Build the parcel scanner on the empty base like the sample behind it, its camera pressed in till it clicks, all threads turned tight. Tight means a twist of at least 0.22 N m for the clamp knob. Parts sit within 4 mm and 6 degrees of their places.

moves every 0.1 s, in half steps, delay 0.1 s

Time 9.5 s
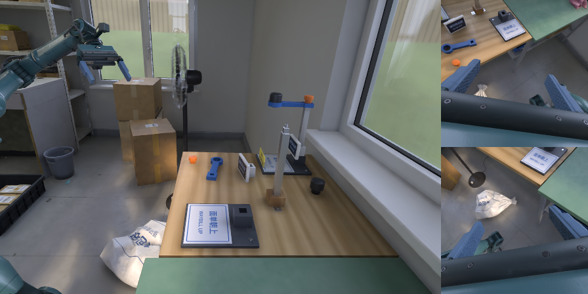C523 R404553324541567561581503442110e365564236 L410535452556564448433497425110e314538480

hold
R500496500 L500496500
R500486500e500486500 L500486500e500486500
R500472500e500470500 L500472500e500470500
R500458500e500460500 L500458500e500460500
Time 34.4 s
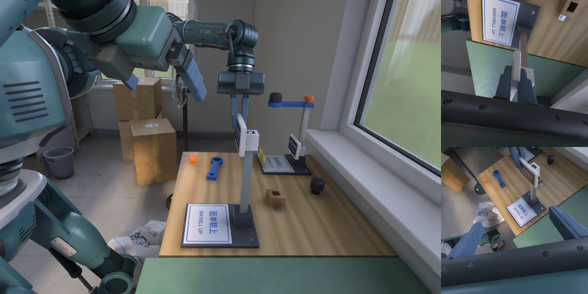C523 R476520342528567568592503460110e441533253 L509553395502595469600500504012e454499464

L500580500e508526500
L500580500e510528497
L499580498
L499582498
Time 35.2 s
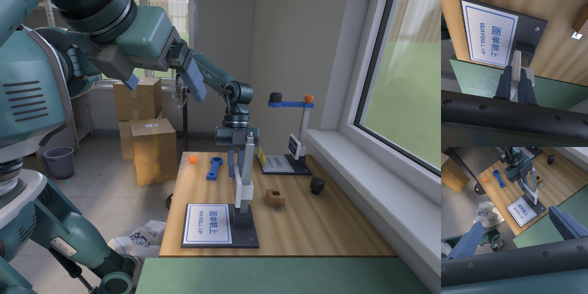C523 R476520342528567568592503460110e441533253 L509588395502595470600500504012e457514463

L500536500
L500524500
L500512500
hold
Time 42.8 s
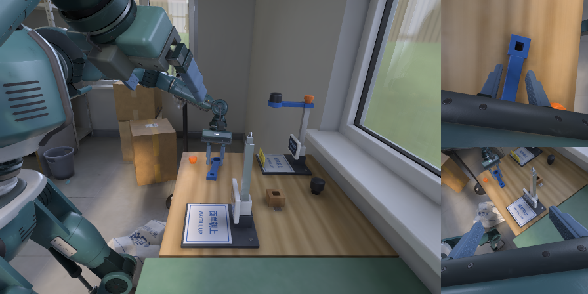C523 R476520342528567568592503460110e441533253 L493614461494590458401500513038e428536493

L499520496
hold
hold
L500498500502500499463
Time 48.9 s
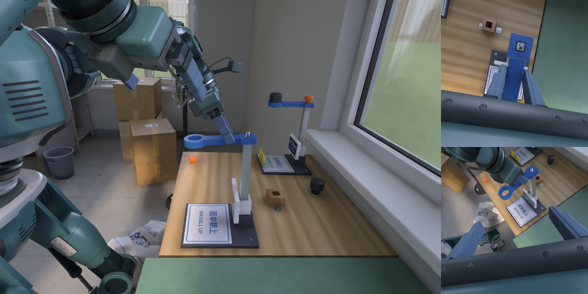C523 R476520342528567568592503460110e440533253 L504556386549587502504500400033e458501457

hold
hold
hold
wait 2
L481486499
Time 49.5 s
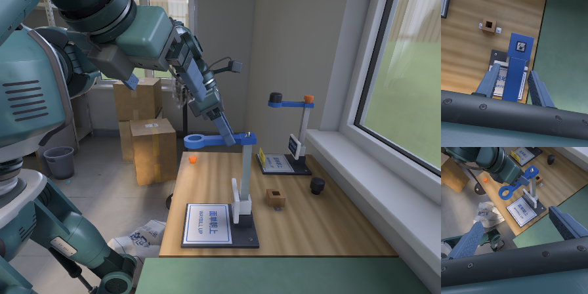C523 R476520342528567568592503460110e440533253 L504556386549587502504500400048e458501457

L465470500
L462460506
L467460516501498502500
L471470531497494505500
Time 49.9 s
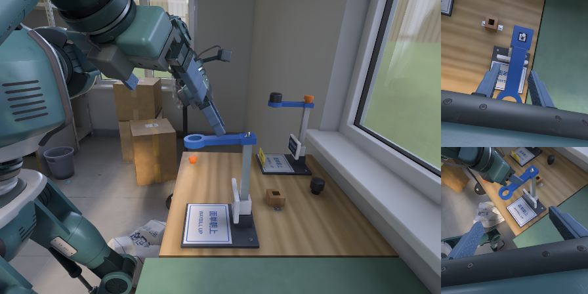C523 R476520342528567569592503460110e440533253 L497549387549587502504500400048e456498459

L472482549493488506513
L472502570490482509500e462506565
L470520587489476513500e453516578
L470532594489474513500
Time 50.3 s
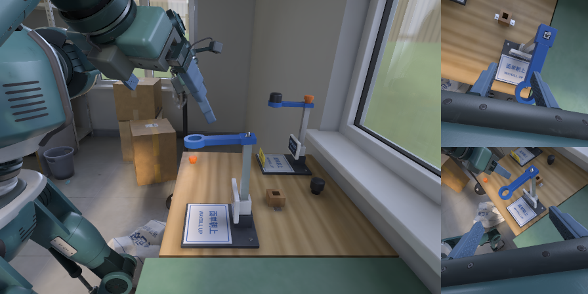C523 R476520342528567569592503460110e440533253 L491547399544590502515495401061e450497469

L473542595489474513500
L476548592489474513500
L478552591489472513500
L480556591492472515500
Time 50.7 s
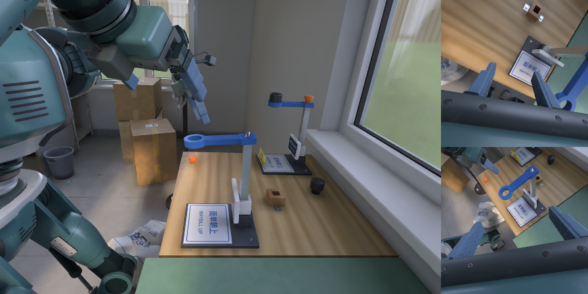C523 R476520342528567569592503460110e441533253 L485556420534594501535489407061e437505486

L481558588492472515500
L483558586491474513500e433530542
L483560586493474512500e435524535
L484562585494472514500
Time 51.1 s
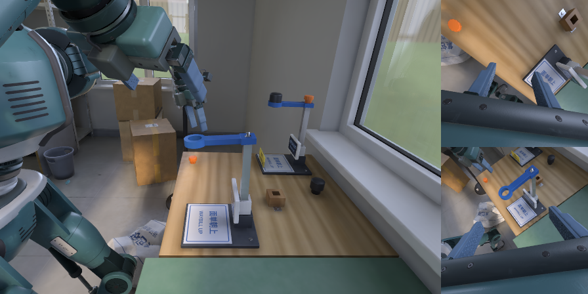C523 R476520342528567569592503460110e441533253 L480569439524597501554487417061e423513497

L483562582494472514500
L483564582496472514500
L485568581497470513500
L487570579497470513500
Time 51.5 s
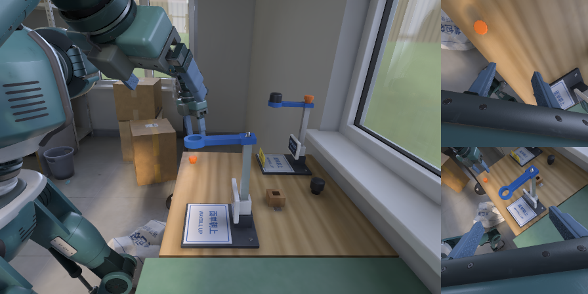C523 R476520342528567569592503460110e441533253 L476584458513599500572491431061e411519502

L488570576497472513500
L487572572497472513500
L489572563497474513500
L492562546500484508500
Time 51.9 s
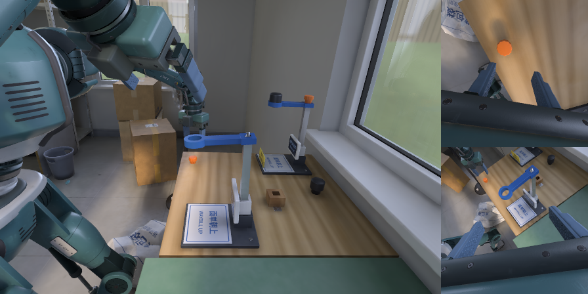C523 R476520342528567568592503460110e441533253 L473600474503600500586498449061e406522503

L497546526
L499524511
hold
hold
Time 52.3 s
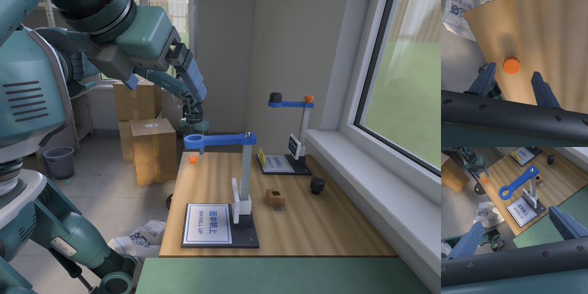C523 R476520342528567568592503460110e441533253 L472608480500600500588500453061e407524503

L499500498
L499502498
L498514499
L496528499500500500484
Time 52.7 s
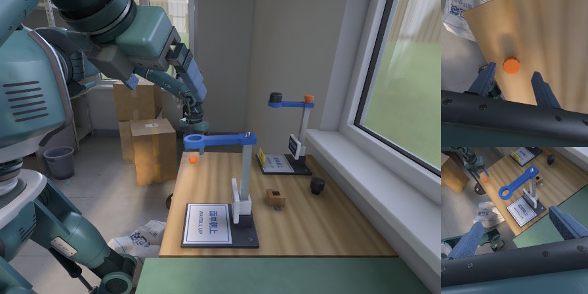C523 R476520342528567568592503460110e441533253 L472609479500600500588500453061e407524503

L496536499e512504497
L496536499e513502496
L496532501
L498528501
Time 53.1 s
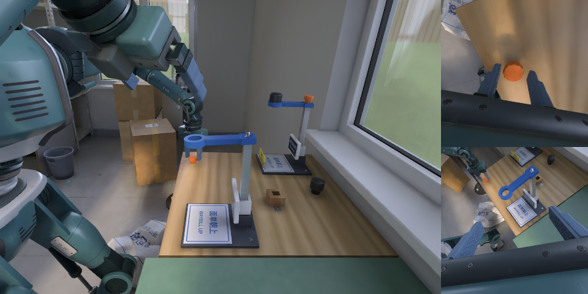C523 R476520342528567568592503460110e440533253 L471616479500600500588500453045e409525502

L500516500
hold
hold
L500500500500498500460
L500500500500498500460
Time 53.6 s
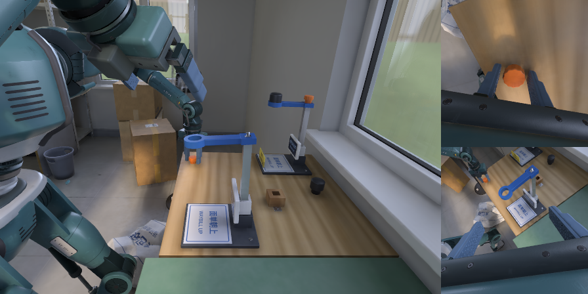C523 R476520342528567568592503460110e440533253 L471619479500600500588500453045e410526502

L500500500500500500460
L500500500500500500466
hold
hold
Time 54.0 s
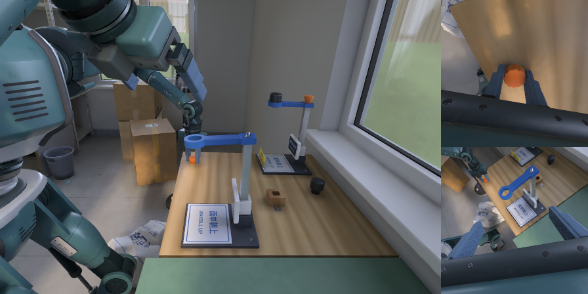C523 R476520342528567568592503460110e440533253 L471619479500600500589500454032e410526502

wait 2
L501478498
L503454495
L509438479500496500500
L516432460500492500500
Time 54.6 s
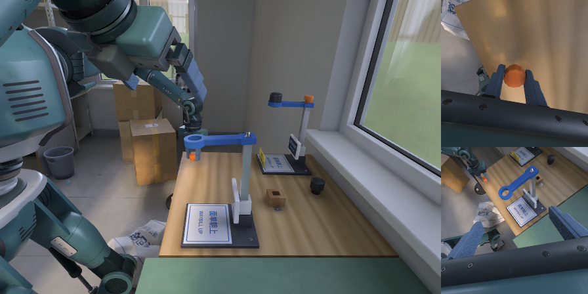C523 R476520342528567568592503460110e440533253 L471614479501600500589500454032e409525503

L524428445500486500500
L530426436500482500500
L530428429500480500500e546480485
Re497496497 L530432429500480500500e551476482
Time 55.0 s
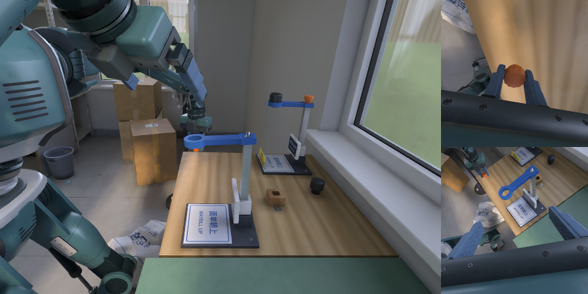C523 R476520342528567568592503460110e440533253 L476599468501600501593499463032e413523502

L531434427500482500500
L531436427500482500500
L533436424498480501500
L533436424498480501500
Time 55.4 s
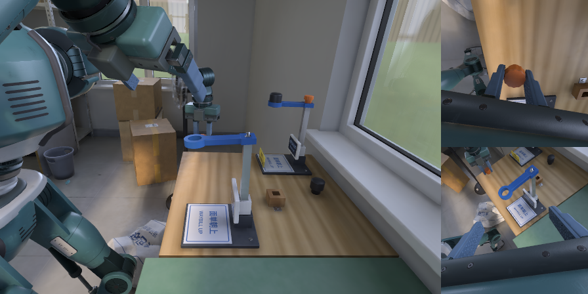C523 R476520342528567568592503460110e440533253 L484584451501600501597499477032e424518497

L535438424500480500500
L534440422499480498500e557466453
L534440422499482498500
L534440422500482500500
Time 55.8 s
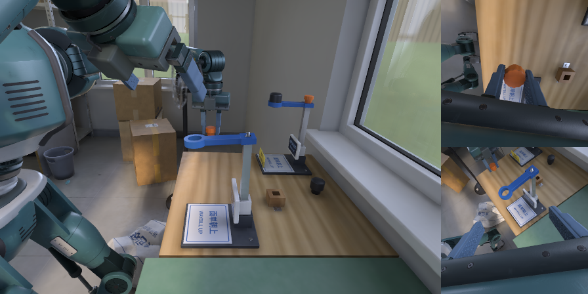C523 R476520342528567568592503460110e440533253 L491570434501600501600499492032e437512487

L536442419500480500500
L536446419499480498500
L537446419499480498500
L537446417498480499500
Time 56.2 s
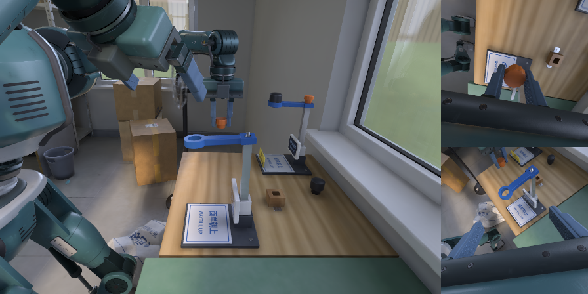C523 R476520342528567568592503460110e440533253 L499557417502600501600498507032e449505473

L537448417498482499500
L536454415499482498500
L534464420499484498500
L531476431499486498500
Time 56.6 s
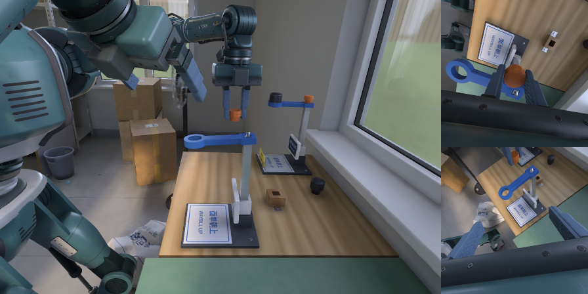C523 R476520342528567568592503460110e440533253 L507546399502600501598498521032e458499455

L523494450
L514510469500498500500
L507510488
L503504497
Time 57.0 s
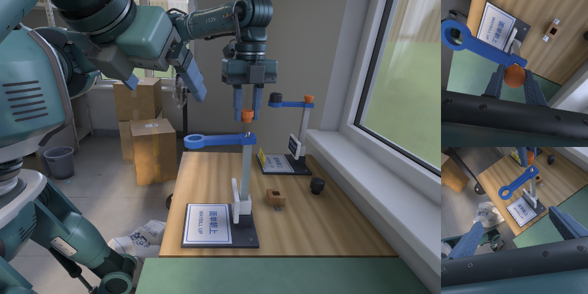C523 R476520342528567568592503460110e440533253 L512544387502600501596498528032e461498442

L500500500
hold
hold
hold
L504512499
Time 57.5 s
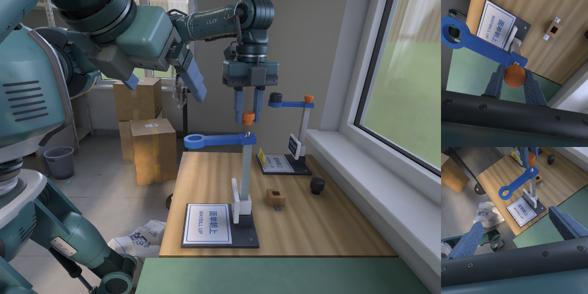C523 R476520342528567568592503460110e440533253 L513544386502600501596498528032e461498442

L508522498498500501500
L506524498
L504520501
L502516501
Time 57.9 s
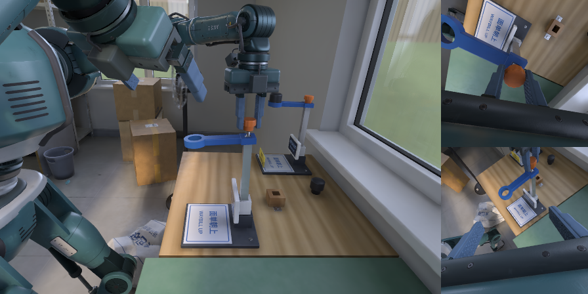C523 R476520342528567568592503460110e440533253 L514549386502600500596498527032e462500442

L500514500500506500500
L500510500502544499500
L500504500502584499500
L500502500502604499500
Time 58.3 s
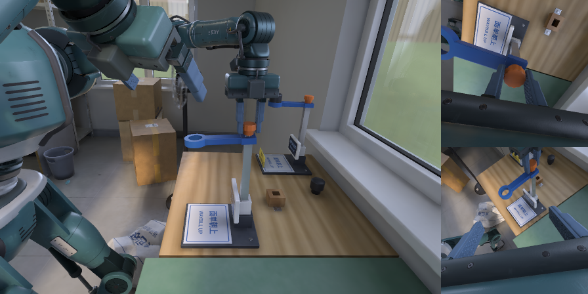C523 R476520342528567568592503460110e440533253 L514551386502600500600498505032e462502442

L500502500502608499500
L500502500504606499500
L500502500504606499500
L500502500504606499500
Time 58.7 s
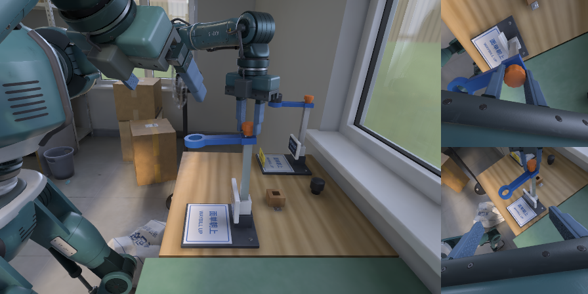C523 R476520342528567568592503460110e440533253 L514551386502600500573498432032e463504442

L500502500502606499500
L500502500502608499500
L502502499504606499500
L502502499504608499500
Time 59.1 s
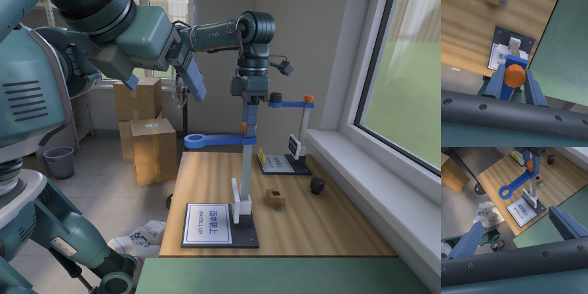C523 R476520342528567568592503460110e440533253 L514551386502600500502500400032e463505442

L500502500501608498500
L501502502501606498500
L502502499503606497500
L502502499504606499500
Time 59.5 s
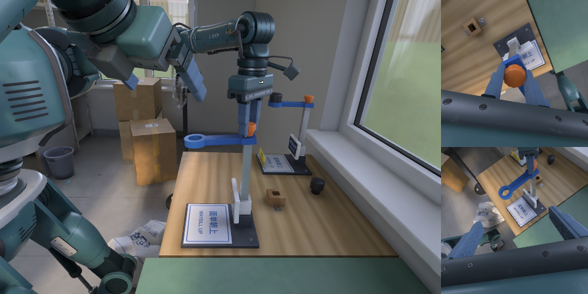C523 R476520342528567568592503460110e440533253 L514551386502600499429501429032e463507443

L502502499504606499500
L502502501503606497500
L502502501503608497500
L502502499503606497500
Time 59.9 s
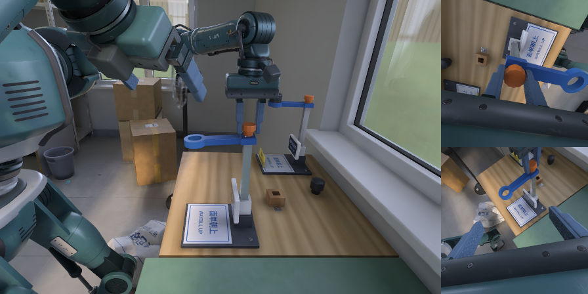C523 R476520342528567568592503460110e440533253 L514551386501600500400501502032e464508442

L502502499503608497500
L502502499501606498500
L502502499501606498500
L502502499501606498500
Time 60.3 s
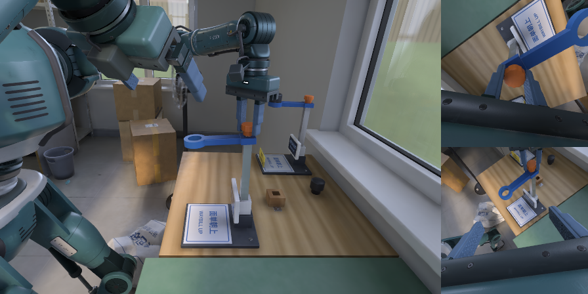C523 R476520342528567568592503460110e440533253 L514551386501600500432501573032e464508442

L502502499501608498500
L502502499501606498500
L502502499501608498500
L502502499501606498500
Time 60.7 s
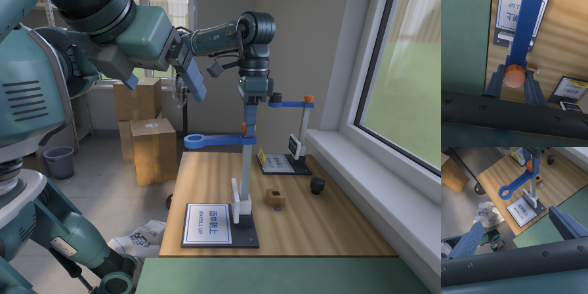C523 R476520342528567568592503460110e440533253 L514551386502600500506499600032e464509442

L500502500502598499500
L500502500500562500500
L500502500500522500500
L499502498500504500500
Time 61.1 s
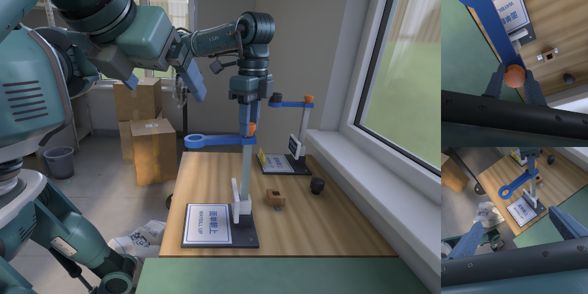C523 R476520342528567568592503460110e440533253 L514551386502600500559499581032e464510442

hold
hold
L500502500500498500510
L500502500500498500508
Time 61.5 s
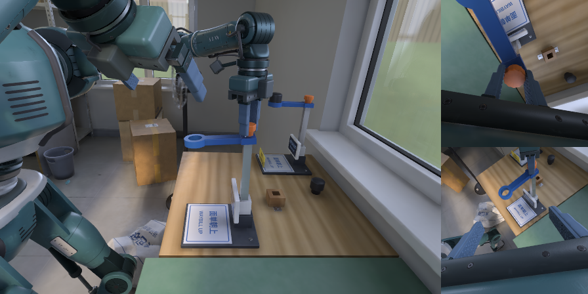C523 R476520342528567568592503460110e440533253 L514551386503600500560498580032e464510442

hold
hold
L500498500498492501500
L500498500498454501500
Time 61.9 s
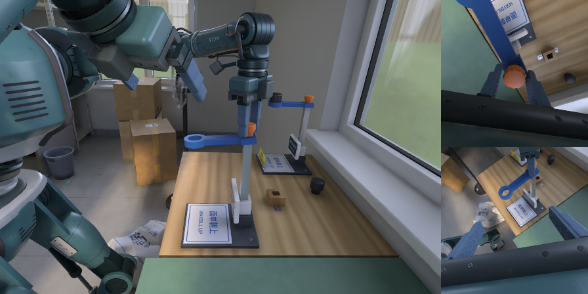C523 R476520342528567568592503460110e440533253 L514551386502600500559499581040e464510442

L500500500498414501500
L500500500498394501500e498492501
L500500500496392501500
L500500500496390499500
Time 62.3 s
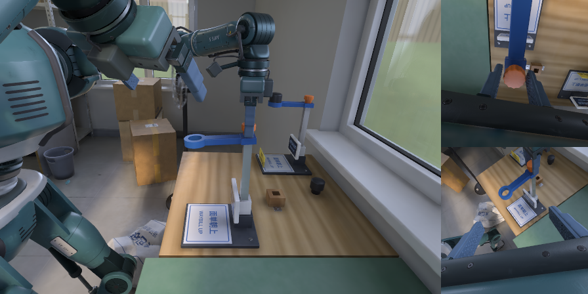C523 R476520342528567568592503460110e440533253 L514551386502600500500500600040e464509442

L500500500498390499500
L500500500498392501500
L500500500496390501500
L500500500496392501500
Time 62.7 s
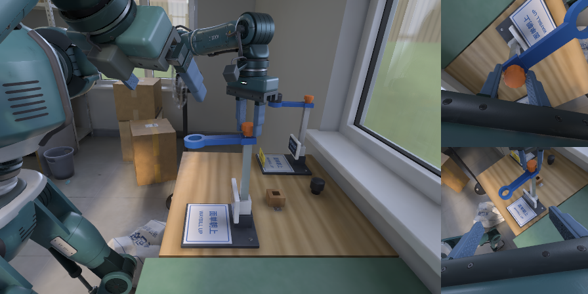C523 R476520342528567568592503460110e440533253 L514551386503600500426502568040e464508442

L500500500496390501500
L500500500496390501500
L500500500498390501500
L500500500498392501500
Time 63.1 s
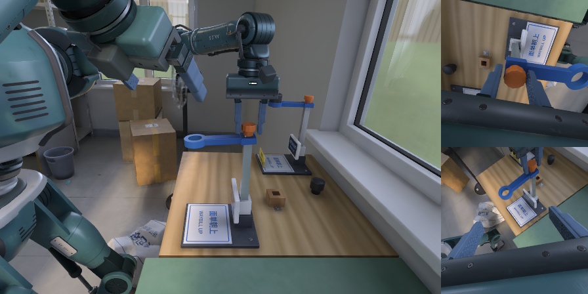C523 R476520342528567568592503460110e440533253 L514551386502600500400502492040e464508442

L499500498496390501500e498490501
L500500500496390499500
L501500502498390499500
L500500500498392501500
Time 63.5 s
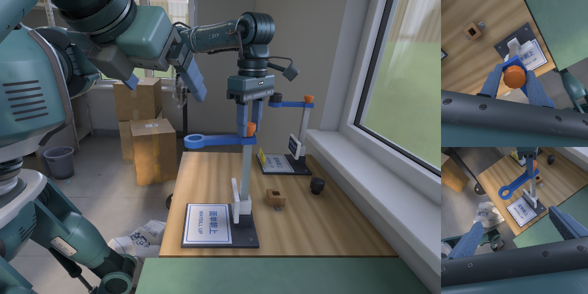C523 R476520342528567568592503460110e440533253 L514551386503600500439501421040e463506443

L499500498496392501500
L500500500496392501500
L501500502496390501500
L500500500498390501500
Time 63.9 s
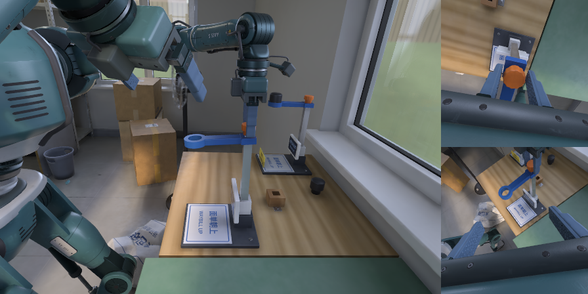C523 R476520342528567568592503460110e440533253 L514551386503600499516499401040e463505443

L499500498498392501500
L499500498496392501500
L500500500496390501500
L501500502498390501500
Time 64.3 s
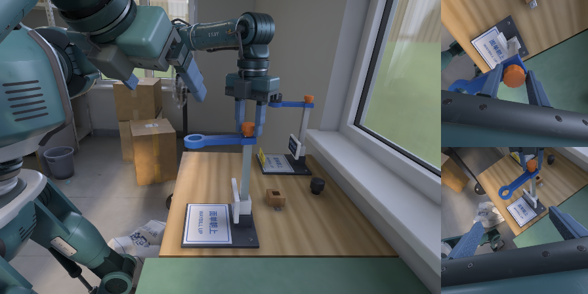C523 R476520342528567568592503460110e440533253 L514551386503600499583498445040e463504442

L500500500498390501500
L500500500496390501500
L500500500496398501500e496486499
L500500500498438501500
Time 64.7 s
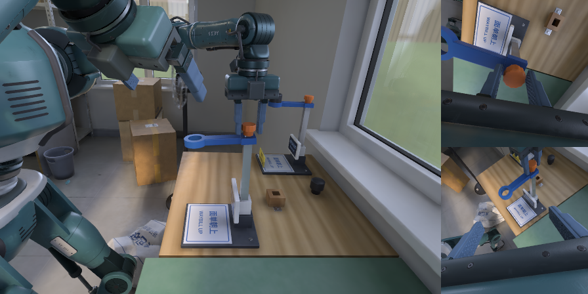C523 R476520342528567568592503460110e440533253 L514551386502600500597498524040e463503442

L500500500500478500500
hold
L500500500500500500460
hold
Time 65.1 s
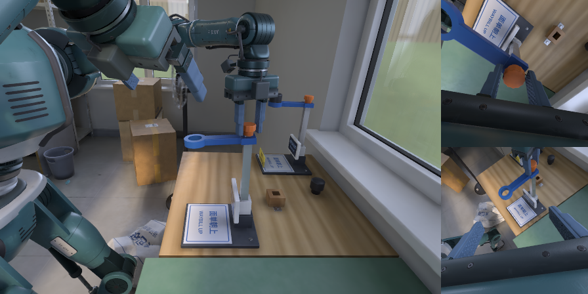C523 R476520342528567568592503460110e440533253 L514551386503600500591498542038e462501442

hold
hold
L498500501500508500500
L498500501502546499500
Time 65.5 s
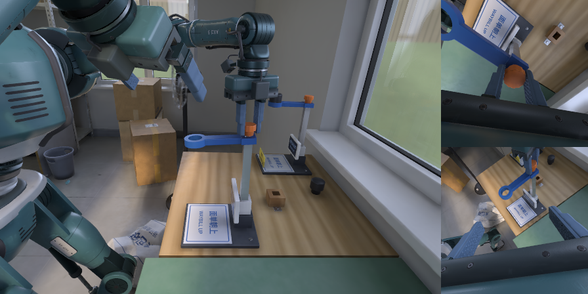C523 R476520342528567568592503460110e440533253 L514551386503600500591498541032e462501442

L500500500502588499500
L500500500502606501500
L501500502504610499500
L500500500504610499500
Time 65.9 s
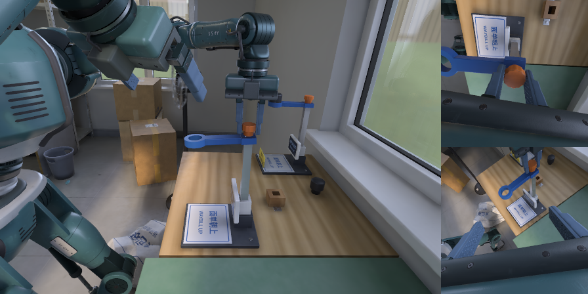C523 R476520342528567568592503460110e440533253 L514551386502600499598498478032e462502442

L500500500504612499500
L500500500504612499500
L500500500504610499500
L502500499503610497500
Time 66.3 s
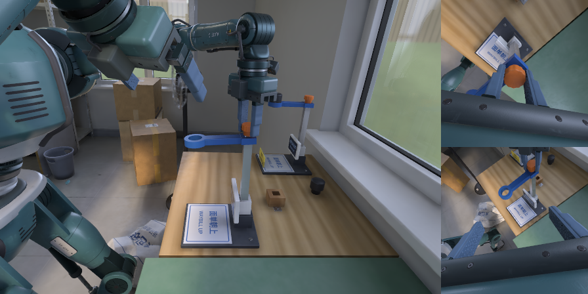C523 R476520342528567568592503460110e440533253 L514551386502600500549499413032e463504442

L502500499503610497500
L500500500502612499500
L500500500502610499500
L501500502504610499500
